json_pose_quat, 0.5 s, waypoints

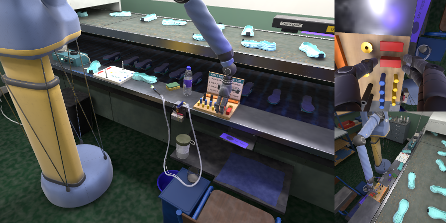R 255 -1064 794, 1 1 -100, -97 25 0, 64, tips 0 -44 176, 15 43 178, -15 43 178. Base. Camera -1011 -1080 1562, 80 24 -55, 30 -96 1
{"arm": {"position": [0.255, -1.064, 0.794], "rotation": [0.006, -0.612, 0.791, 0.003], "gripper": 0.064, "thumb": [0.000, -0.044, 0.176], "index": [0.015, 0.043, 0.178], "middle": [-0.015, 0.043, 0.178]}, "base": [0.000, 0.000, 0.000]}

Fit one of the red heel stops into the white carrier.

{"arm": {"gripper": 0.054, "thumb": [0.000, -0.039, 0.176], "index": [0.015, 0.038, 0.178], "middle": [-0.015, 0.038, 0.178]}}
